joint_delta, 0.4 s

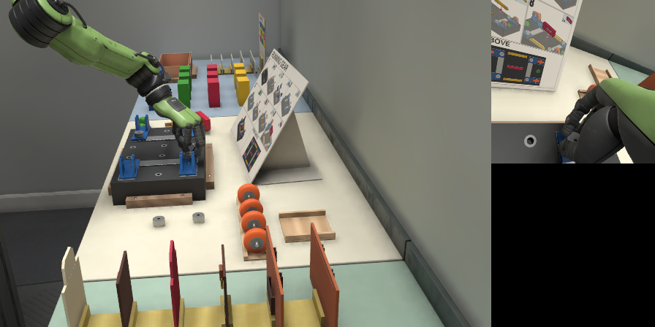R joints -32 45 95 -67 108, 237 -517 83, 2 -2 -100, 9 -100 3, 9, tips 20 35 123, 24 54 123, 2 64 126, -10 42 56. Torso joints 886. Base. Camera -662 -1340 566, 74 54 -39, 58 -81 -3

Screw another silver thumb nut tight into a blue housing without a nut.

R498500502488507491t501529488i496487495m503478491r500501500 B500500500
